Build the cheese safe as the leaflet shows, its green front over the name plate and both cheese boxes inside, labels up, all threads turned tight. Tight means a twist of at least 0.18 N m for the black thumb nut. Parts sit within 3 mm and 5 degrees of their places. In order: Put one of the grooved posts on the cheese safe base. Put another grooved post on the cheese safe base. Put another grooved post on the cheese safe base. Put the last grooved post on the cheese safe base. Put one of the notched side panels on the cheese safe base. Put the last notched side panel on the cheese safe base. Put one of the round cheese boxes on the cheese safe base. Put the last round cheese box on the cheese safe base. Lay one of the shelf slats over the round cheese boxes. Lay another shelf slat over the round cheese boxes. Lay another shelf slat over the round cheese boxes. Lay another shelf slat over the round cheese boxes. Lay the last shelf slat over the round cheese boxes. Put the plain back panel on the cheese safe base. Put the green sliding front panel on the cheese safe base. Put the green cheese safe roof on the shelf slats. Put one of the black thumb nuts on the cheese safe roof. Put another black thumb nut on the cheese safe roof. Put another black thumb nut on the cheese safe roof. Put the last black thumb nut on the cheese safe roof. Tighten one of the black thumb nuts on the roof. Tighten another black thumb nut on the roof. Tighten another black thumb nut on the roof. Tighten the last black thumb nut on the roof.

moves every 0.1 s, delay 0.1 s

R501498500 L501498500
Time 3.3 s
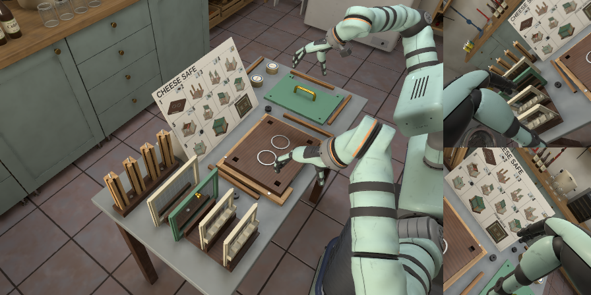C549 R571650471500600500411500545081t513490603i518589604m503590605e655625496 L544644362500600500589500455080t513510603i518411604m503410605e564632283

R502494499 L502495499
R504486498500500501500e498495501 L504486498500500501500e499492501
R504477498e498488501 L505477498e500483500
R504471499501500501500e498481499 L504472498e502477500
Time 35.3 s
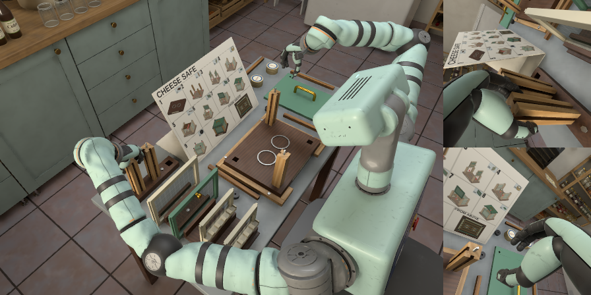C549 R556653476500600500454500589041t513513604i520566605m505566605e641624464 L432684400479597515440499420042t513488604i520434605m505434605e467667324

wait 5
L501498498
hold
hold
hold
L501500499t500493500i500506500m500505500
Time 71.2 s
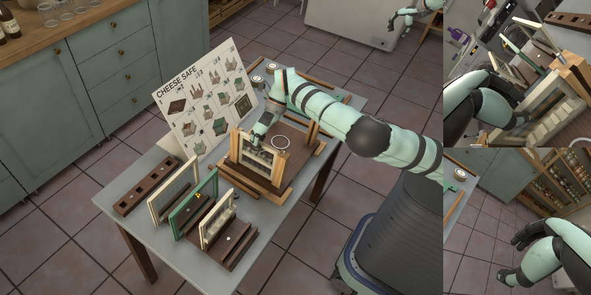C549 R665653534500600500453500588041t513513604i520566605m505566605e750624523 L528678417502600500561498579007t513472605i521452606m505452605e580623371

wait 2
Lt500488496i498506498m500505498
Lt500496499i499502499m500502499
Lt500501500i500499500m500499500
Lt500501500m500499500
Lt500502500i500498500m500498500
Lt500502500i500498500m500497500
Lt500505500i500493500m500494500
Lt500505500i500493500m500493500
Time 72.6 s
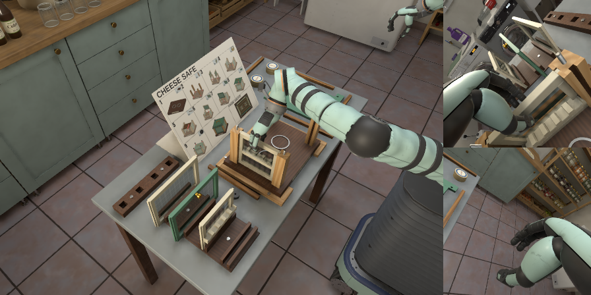C549 R665653534500600500453500588041t513513604i520566605m505566605e750624523 L528679417502600500561498579023t513479605i520443606m505443606e580623371

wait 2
L501498499
hold
L501496499
L501489499
L500481498
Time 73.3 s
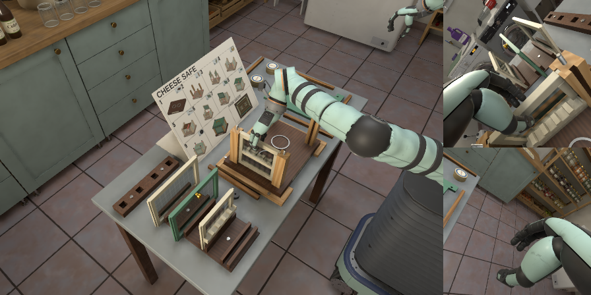C549 R665653534500600500453500588041t513513604i520566605m505566605e750624523 L528677417502600500561498579023t513479605i520443606m506442606e580622371

L499475496500502500500
L497473492500506500500
L494478487500510501500
L491487482500515501500
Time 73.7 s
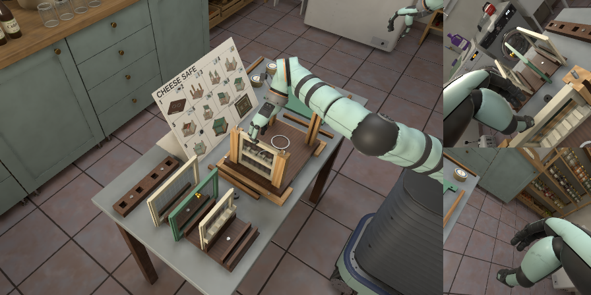C549 R665653534500600500453500588041t513513604i520566605m505566605e750624523 L527669415502600500565498576023t513479605i520443606m506442606e581619369

L486497476500520500500
L483504471500523500500
L481507467500526501500
L481508466500529501500
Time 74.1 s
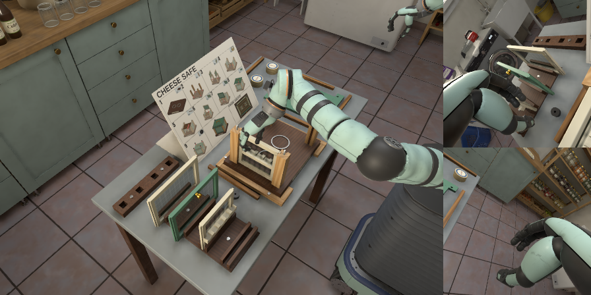C549 R665653534500600500453500588041t513513604i520566605m505566605e750624523 L520667404502600499586499551023t513479605i520443606m506442606e581622355

L481508465500530500500
L480508465501529500500
L480508466501529501500
L480508466501529501500
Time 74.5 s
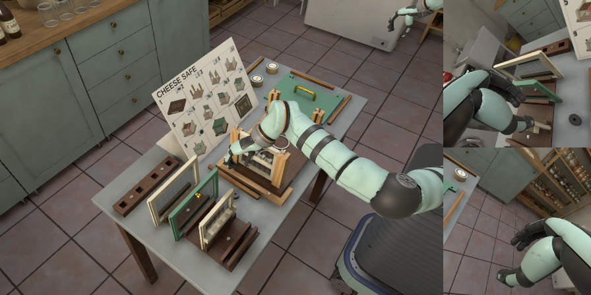C549 R665653534500600500453500588041t513513604i520566605m505566605e750624523 L511671389501600499600499508023t513479605i520443606m506442606e584628337

L480508466501529500500
L480508466501529500500
L481507467501528500500
L482506469501526501500
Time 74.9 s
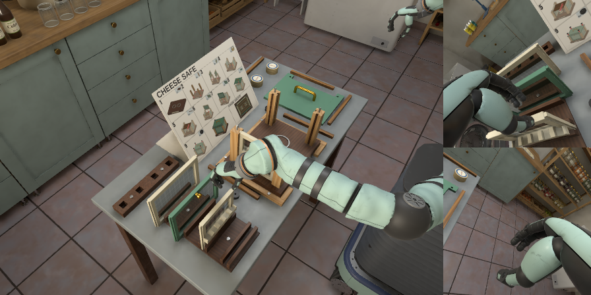C549 R665653534500600500453500588041t513513604i520566605m505566605e750624523 L502676374501600499594499465023t513479605i520443606m506442606e587632328

L486505475500521501500
L491504482500515501500
L496501491500508501500
hold
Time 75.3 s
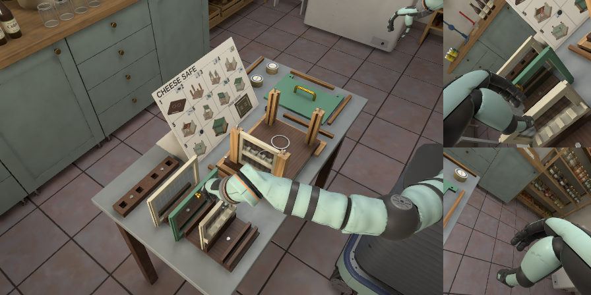C549 R665653534500600500453500588041t513513604i520566605m505566605e750624523 L496678364500600500580500440023t513479605i520443606m506442606e585637330

hold
hold
hold
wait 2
L501498501
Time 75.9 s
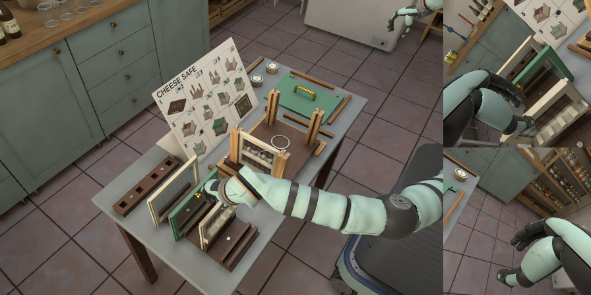C549 R665653534500600500453500588041t513513604i520566605m505566605e750624523 L496678364500600500580500440023t513479605i520443606m506442606e584637331

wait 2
L502498500
hold
L502502500500501500500
L502509500
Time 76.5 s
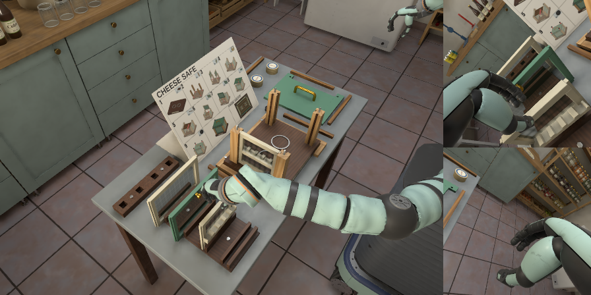C549 R665653534500600500453500588041t513513604i520566605m505566605e750624523 L496678365500600500580500440023t513479605i520443606m506442606e584637331

L502512500
L502511500
L502507500
L501502500
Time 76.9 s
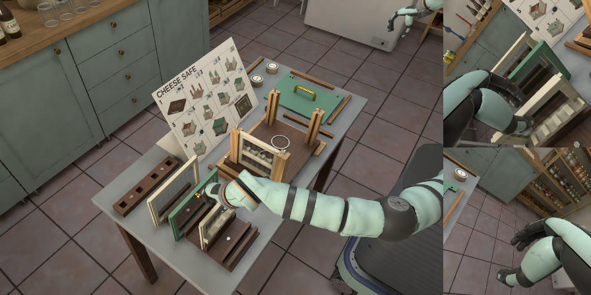C549 R665653534500600500453500588041t513513604i520566605m505566605e750624523 L496683365500600500579500439023t513479605i520443606m506442606e584639330

hold
hold
L502499499501500499500t500496500i500504500m500504500
Lt500494500i500506500m500506500
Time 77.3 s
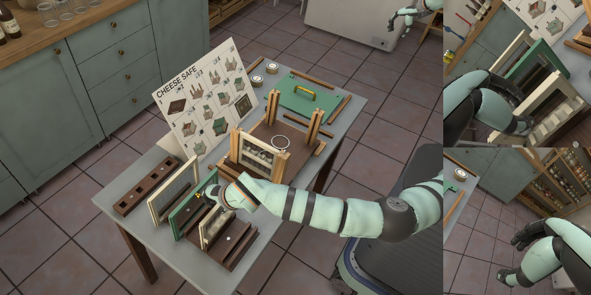C549 R665653534500600500453500588041t513513604i520566605m505566605e750624523 L496684365500600500579500439023t513479605i520443606m506442606e584639330

L501500500t500494500i500507500
Lt500494500i500507500m500506500
Lt500494500i500507500m500506500
Lt500496500i500504500m500506500
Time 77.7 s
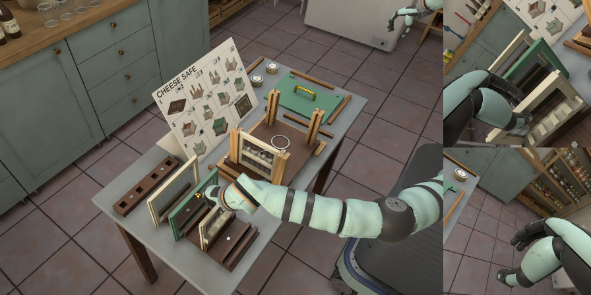C549 R665653534500600500453500588041t513513604i520566605m505566605e750624523 L496685365501600501579500439011t513473605i520450606m506449606e584640330

Lt500496499i499504499m500502499
L502498500t501489496i498506497m499503497
L501490500t501483494i498508497m499505497
L501480500t502482493m499507496
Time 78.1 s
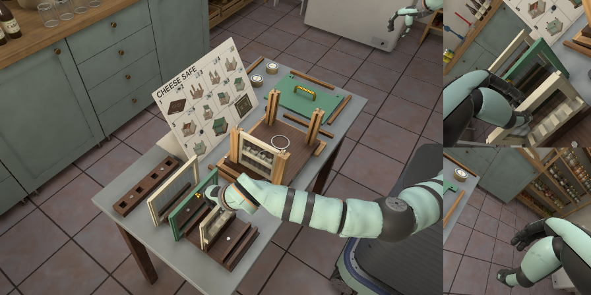C549 R665653534500600500453500588041t513513604i520566605m505566605e750624523 L496685365501600500579500439008t513472605i520452606m506451606e584639330

L503468502500501500500i498509497
L504458505500502500500
L505450512500504501500e495484516
L506446517500506501500e495483521
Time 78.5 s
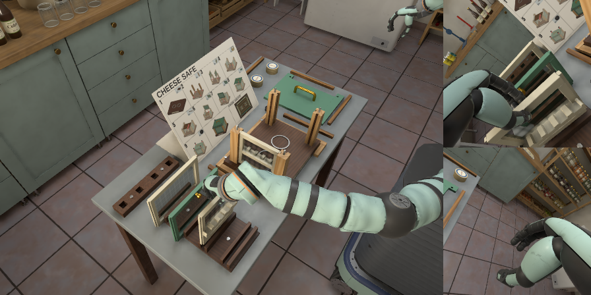C549 R665653534500600500453500588041t513513604i520566605m505566605e750624523 L496672366501600501578500438007t513471605i520451606m505451605e584636332

L507448518499507500500e494484527
L508454519499507500500e494484529
L510464525500509500500e495486528
L513473532500513500500
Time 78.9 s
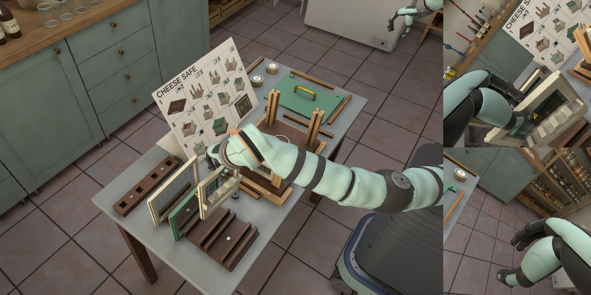C549 R665653534500600500453500588041t513513604i520566605m505566605e750624523 L499651373500600500572500430007t513471604i520451606m505451605e582628341

L518478541500517501500
L522481548499519501500
L525482550499520501500t501485494i498510496m500507497
L527483550500521501500
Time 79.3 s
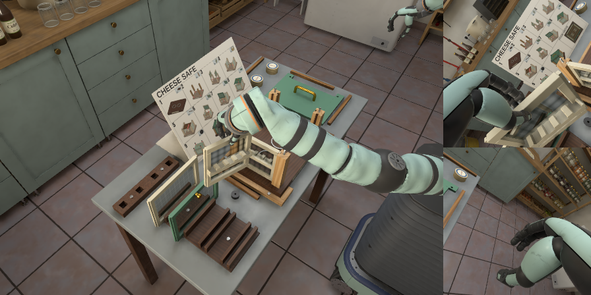C549 R665653534500600500453500588041t513513604i520566605m505566605e750624523 L505641391499600499553500415007t513471604i520451606m505451605e581624351

L530484549501522501500
L532488548500522500500
L534490546500522500500
L536490545500522501500
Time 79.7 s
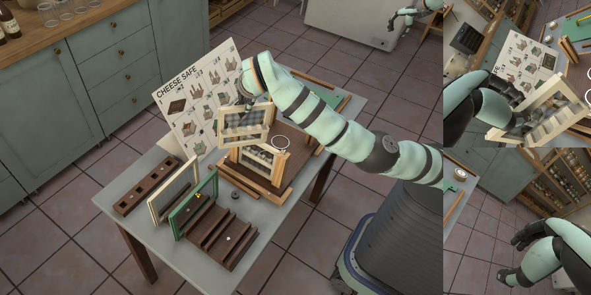C549 R665653534500600500453500588041t513513604i520566605m505566605e750624523 L517635413498600499522500403007t512471604i520452606m506451605e580622362

L538492544501522501500e499505527
L540494543501522500500e499507530
L541496541500522500500
L543496540500522501500
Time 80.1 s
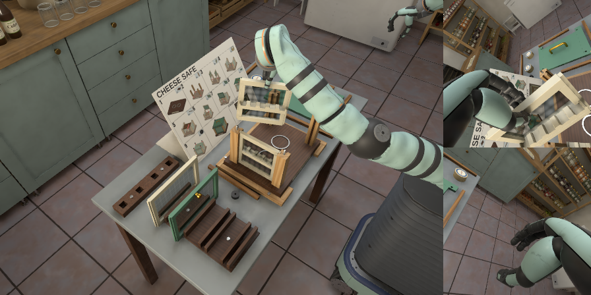C549 R665653534500600500453500588041t513513604i520566605m505566605e750624523 L533632434496600501489500401007t512471604i520453606m506451605e580623372

L545498538501522500500
L546498536501521500500t503484495i498508497
L542500531501519500500e505508527
L536502525501517500500e505511525
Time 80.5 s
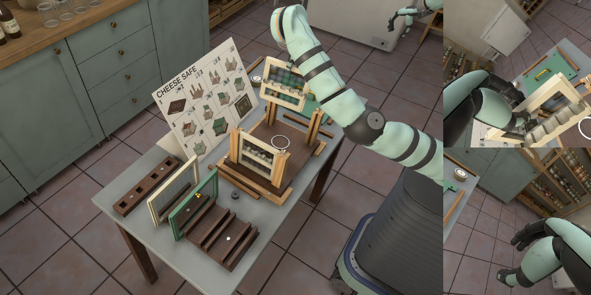C549 R665653534500600500453500588041t513513604i520566605m505566605e750624523 L552631451495600502457500410007t512471604i520453606m506451605e581624383

L528508518500513500500
L521512511500508500500
L511508504501504500500
L503502499
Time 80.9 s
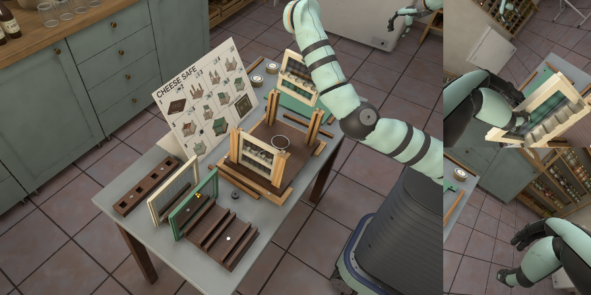C549 R665653534500600500453500588041t513513604i520566605m505566605e750624523 L565635461495600503440500420007t512471605i520452606m506451605e582629389

hold
L501499498500500499500
hold
hold
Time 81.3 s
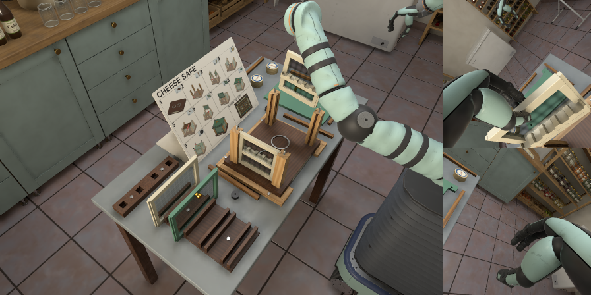C549 R665653534500600500453500588041t513513604i520566605m505566605e750624523 L565636461495600504439501421007t512471605i520452606m506451605e582630389

hold
hold
L500498497
hold
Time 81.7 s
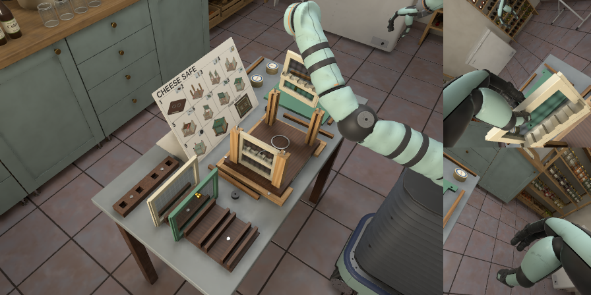C549 R665653534500600500453500588041t513513604i520566605m505566605e750624523 L565636461496600504438501421007t512471605i520452606m506451605e582630389

hold
hold
L501502499500496500500
L502505499501493500500
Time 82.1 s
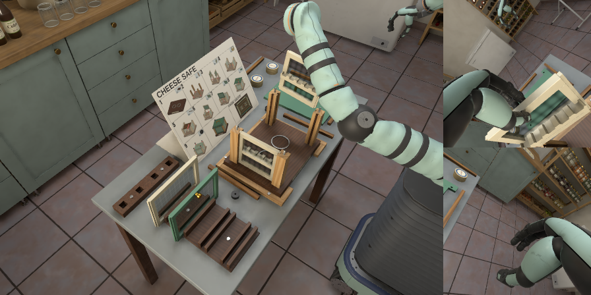C549 R665653534500600500453500588041t513513604i520566605m505566605e750624523 L565636461496600504439501421007t512471605i520452606m506451605e582630389

L502504499t504484494
L501503499
hold
hold
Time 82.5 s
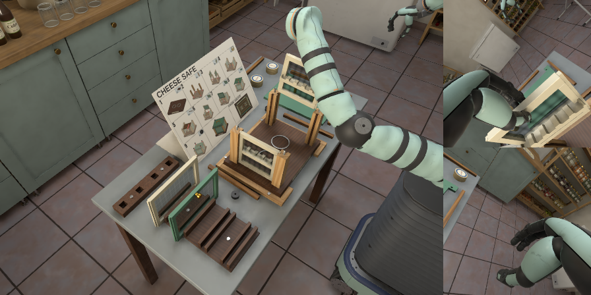C549 R665653534500600500453500588041t513513604i520566605m505566605e750624523 L565638461496600505444501417007t513471605i520452606m506451605e580632386

L501498498
hold
hold
L500499498500502499500
L500499499500504499500
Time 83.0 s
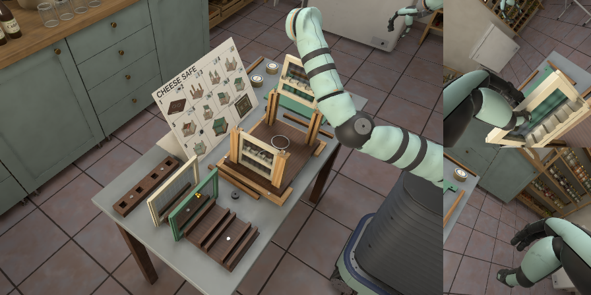C549 R665653534500600500453500588041t513513604i520566605m505566605e750624523 L565639461496600505443501418007t513471604i520452606m506451605e580632386

L501501499500503499500
L501503498
L501504498
L502504498
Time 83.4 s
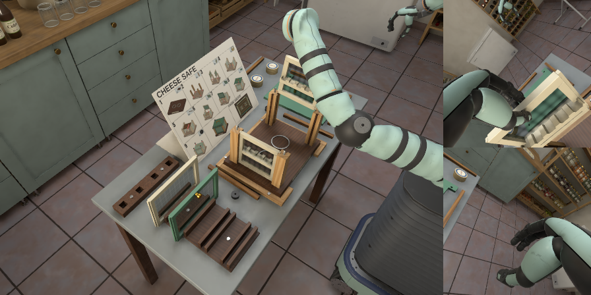C549 R665653534500600500453500588041t513513604i520566605m505566605e750624523 L565640461498600504440502420007t513471604i520452606m506451605e580633387

hold
hold
hold
L501498499500501500500
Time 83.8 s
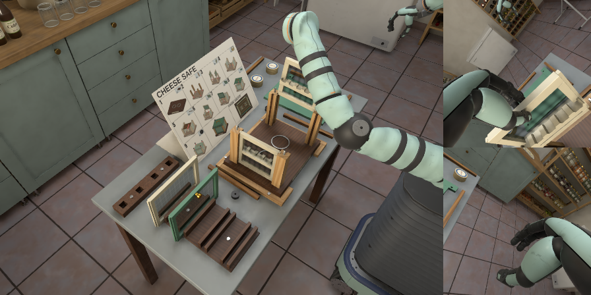C549 R665653534500600500453500588041t513513604i520566605m505566605e750624523 L565641461498600505440502420007t513471604i520452606m506451605e580634386

L500499499
L499501500499501499500t502484495
L498503500498500498500
L499503500
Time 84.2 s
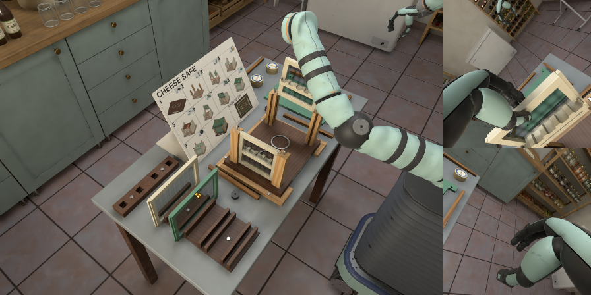C549 R665653534500600500453500588041t513513604i520566605m505566605e750624523 L565642461498600504439502420007t513471604i520452606m506451605e580634388

L499502500499500499500
L500501499
hold
hold
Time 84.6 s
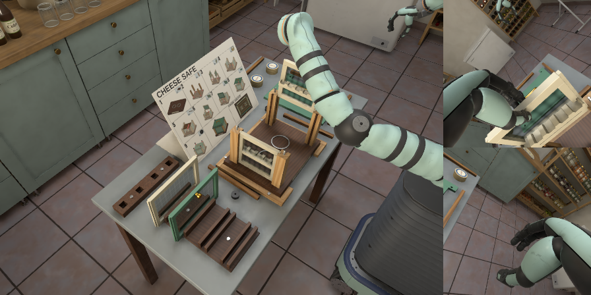C549 R665653534500600500453500588041t513513604i520566605m505566605e750624523 L564643462500600502440502420007t513471605i520452606m506451605e581634389

hold
L499507500499500499500
L498518501498500498500
L498528501
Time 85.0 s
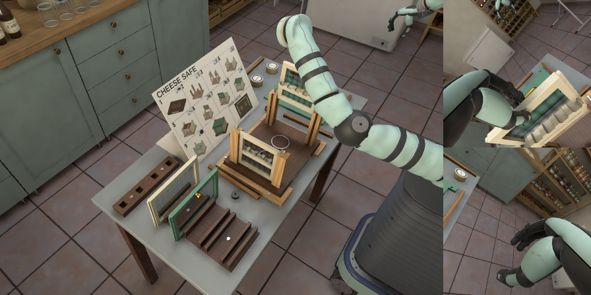C549 R666653534500600500453500588041t513513604i520566605m505566605e750624523 L564646462501600501440501420007t513471605i520452606m506451605e581635390

L500535499
L501540498
L501541498
L501538498500500500500
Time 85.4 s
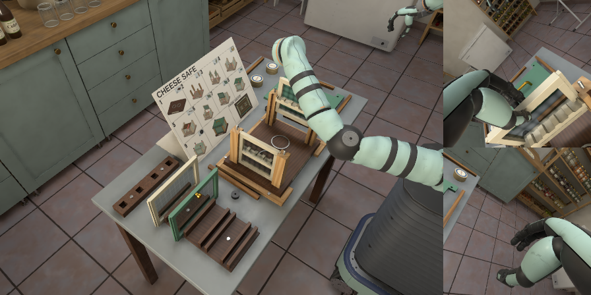C549 R665653534500600500453500588041t513513604i520566605m505566605e750624523 L564663463502600500440501420007t513471605i520452606m506451605e578645387

L501533498
L501523499
L501514499
L501508498
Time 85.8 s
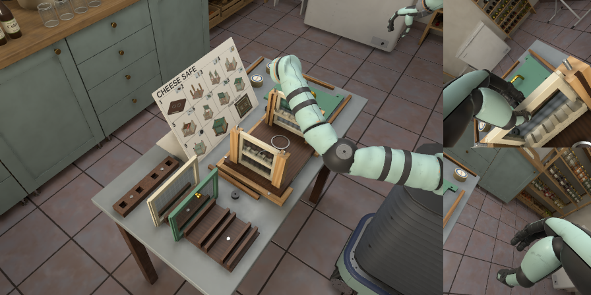C549 R665653534500600500453500588041t513513604i520566605m505566605e750624523 L564676463502600500440501420007t513471605i520452606m506451605e577655384

L501504498
L500501499
hold
L501499499t501484494
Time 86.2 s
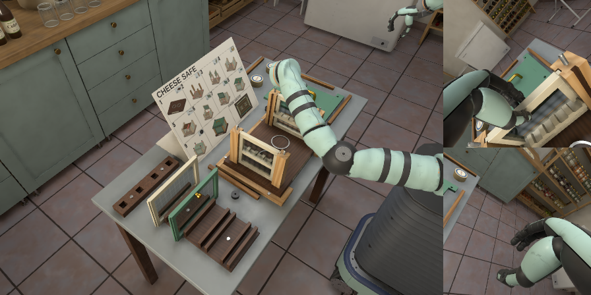C549 R665653534500600500453500588041t513513604i520566605m505566605e750624523 L564678463502600500440501420007t513471605i520452606m506451605e577657384

hold
R499499500t500497500i500503500m500502500 Lt501488496i499506498m499505498
R496505504t500492500i500508500m500508500 Lt501496499i500502499m500502499
R491512509t500487500i500514500m500513500 Lt500501500i500499500m500499500
R485520516t500488500m500512500 Lt500501500i500499500m500499500
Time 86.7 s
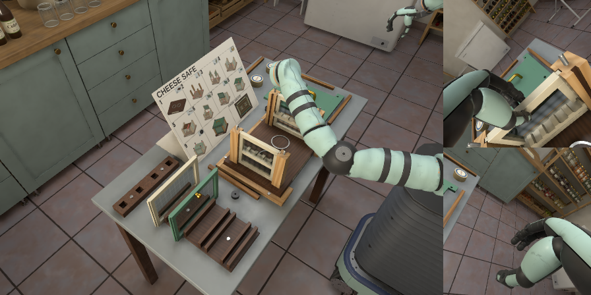C549 R665654535500600500453500588046t513510604i520569605m505569605e750624523 L564678463502600500440501420007t513471605i520451606m505451605e577657384

R480528522m500507500 L500498499t500502500i500498500m500498500
R476535527t500497500 Lt500502500i500498500m500497500
R473540530 L501496499t500505500i499494500m500495500
R471542532 L501489498t500507500i500492500m500493500
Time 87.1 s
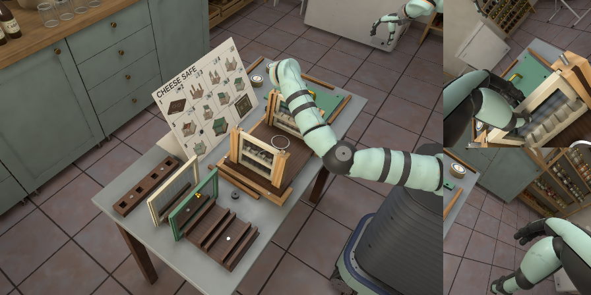C549 R656667545500600499453501588069t513499604i520580605m505580605e742627527 L563678463502600500440501420012t512474605i520449606m506449605e577656384

R471542533 L501481498
R471542532 L501475495500497500500t500503500
R472542532 L501472491500494500500
R472540531 L500477484500489500500
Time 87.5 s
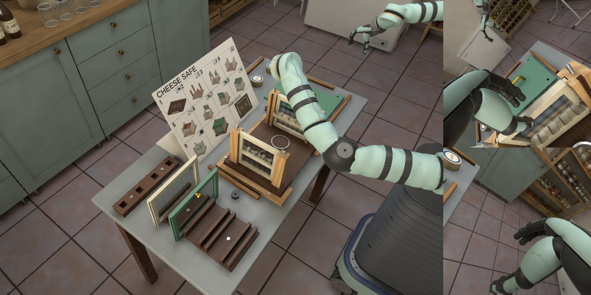C549 R642686559501600499453501588069t513499604i520580605m505580605e729635532 L563672462502600500441501419025t512480605i520442606m506442605e577653383

R474537529 L500484477500483500500
R478530523 L499489469500478500500
R484522517 L499491464500474500500
R492510508 L499491461500472500500
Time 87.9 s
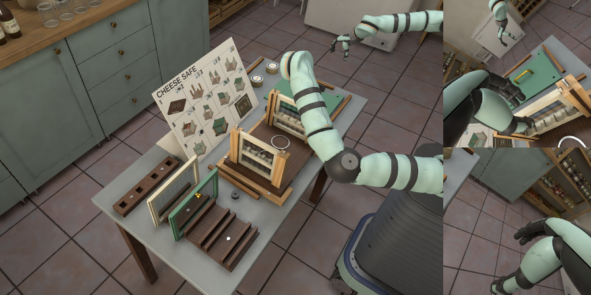C549 R631703572501600499453502588069t513499604i520580605m505580605e714645533 L563664453501600500463500407026t512480605i520441606m506442605e575650370

L500491461500471499500
R501498499 L500491461500471499500
L499491462500471500500
L499491462500471500500
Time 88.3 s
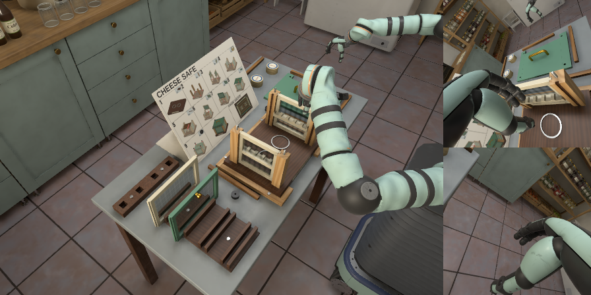C549 R629706575500600499453500588069t513499604i520580605m505580605e711647533 L563661436501600501506501400026t512480605i520441606m506442605e577645347

L499492462499471500500
L499492462499471499500
L499491462500471499500
L499491461499470500500
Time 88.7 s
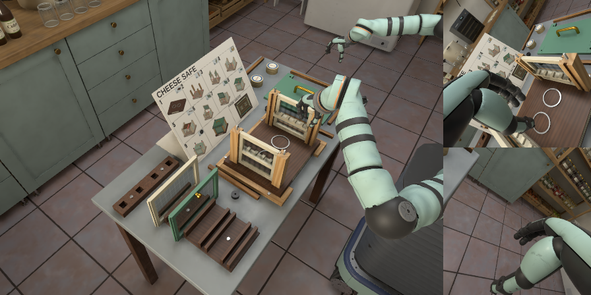C549 R629706575500600500453500588069t513499604i520580605m505580605e711647533 L562658419500600501549501413026t512480605i520441606m506442605e585636329

L499491462499471500500
L499491464499472500500
L499492466499474500500
L500494472499479500500
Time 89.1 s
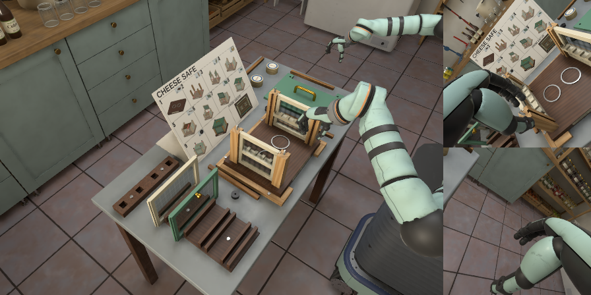C549 R629706575500600500453500588069t513499604i520580605m505580605e711647533 L561655403500600501582501443026t512480605i520441606m506442605e595629318

L500495480499485500500
L500496489499492499500
L501498497500497499500
hold
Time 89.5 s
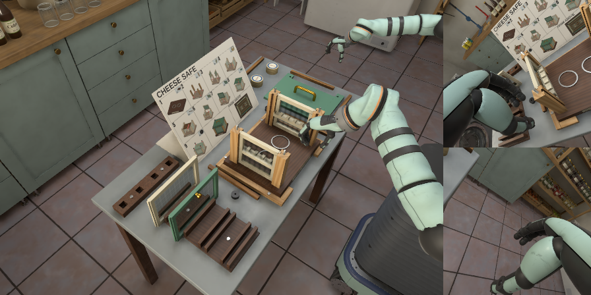C549 R629706575500600500453500588069t513499604i520580605m505580605e711647533 L561653394500600500593500464026t512480605i520441606m506442605e600626314

hold
L501498499
hold
R501498500
hold
R501498500
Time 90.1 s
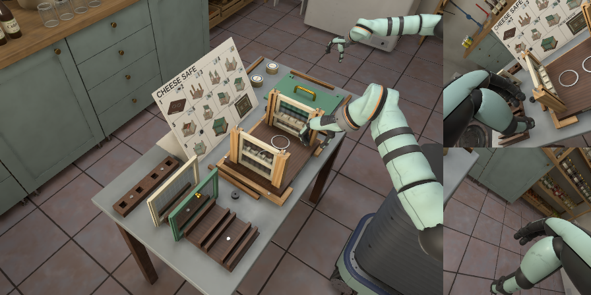C549 R629706575500600500453500588069t513499604i520580605m505580605e711647533 L561653394500600500593500464026t512480605i520441606m506442605e600626314

hold
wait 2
B504504500
B512511500
L498501499500500500500 B521520500
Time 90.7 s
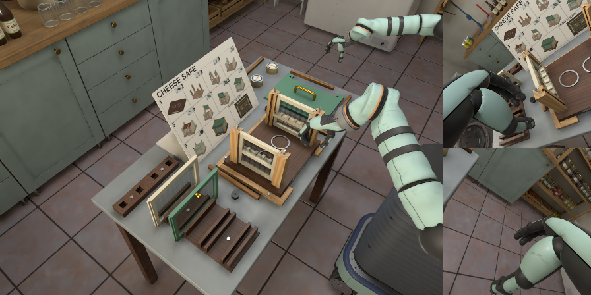C549 R628705575499600500453500588069t513499604i520580605m505580605e710647533 L561652394500600500593500464026t512480605i520441606m506442605e599626314

B529527500
B536533499
B541538499
B545542500
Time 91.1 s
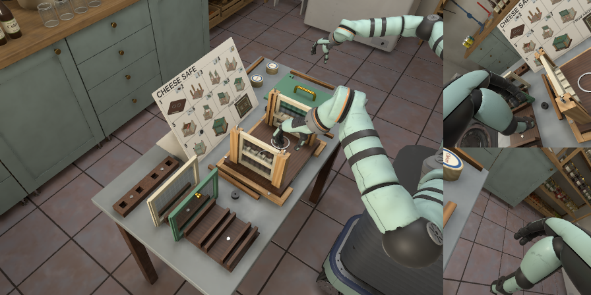C549 R609706573500600500453500588069t513499604i520580605m505580605e693648531 L541653392500600500593500464026t512480605i520441606m506442605e582626313

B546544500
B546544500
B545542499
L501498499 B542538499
